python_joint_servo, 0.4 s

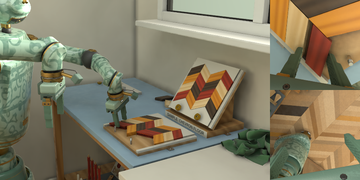R joints -4 115 21 118 142 -98 64, 416 -382 215, 0 0 -100, 0 -100 0, 110. L joints 92 6 -90 72 108 -117 -101, 572 42 41, 11 24 -97, -43 -87 -26, 48. Torso joints 232. Base. Camera 760 -1437 628, -8 95 -29, 100 8 0
right.servo_j([-0.063, 2.003, 0.359, 2.061, 2.479, -1.705, 1.117])
right.gripper.move(0.110)
left.servo_j([1.604, 0.100, -1.575, 1.250, 1.884, -2.044, -1.755])
left.gripper.move(0.048)
torso.move(0.232)
base.move(0.000, 0.000, 0.000)

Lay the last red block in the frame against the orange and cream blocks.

left.servo_j([1.600, 0.105, -1.564, 1.220, 1.870, -2.036, -1.796])
